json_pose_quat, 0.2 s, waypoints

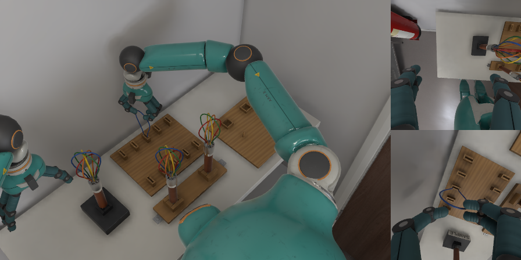R 588 -195 152, 1 1 -100, -90 -43 -1, 24, tips 0 -21 130, 12 20 131, -12 20 131. L 430 209 352, 2 1 -100, 0 -100 -1, 126, tips 0 75 145, 12 -74 147, -12 -74 147. Base. Camera -105 275 1155, 42 -43 -80, -72 -70 0
{"right": {"position": [0.588, -0.195, 0.152], "rotation": [0.004, -0.846, 0.534, -0.001], "gripper": 0.024, "thumb": [0.000, -0.021, 0.130], "index": [0.012, 0.020, 0.131], "middle": [-0.012, 0.020, 0.131]}, "left": {"position": [0.430, 0.209, 0.352], "rotation": [0.005, -1.000, 0.000, -0.008], "gripper": 0.126, "thumb": [0.000, 0.075, 0.145], "index": [0.012, -0.074, 0.147], "middle": [-0.012, -0.074, 0.147]}, "base": [0.000, 0.000, 0.000]}

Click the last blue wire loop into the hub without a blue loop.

{"right": {"gripper": 0.012, "thumb": [0.000, -0.014, 0.130], "index": [0.012, 0.015, 0.131], "middle": [-0.012, 0.015, 0.131]}}
